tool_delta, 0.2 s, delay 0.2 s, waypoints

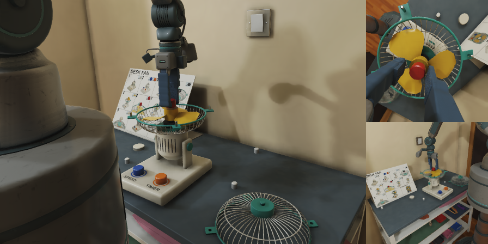R -40 223 845, 0 100 -1, 35 1 94, 46. Base. Camera 464, -1 33 94, 100 4 0

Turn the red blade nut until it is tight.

R515492500500500399500 B501500500
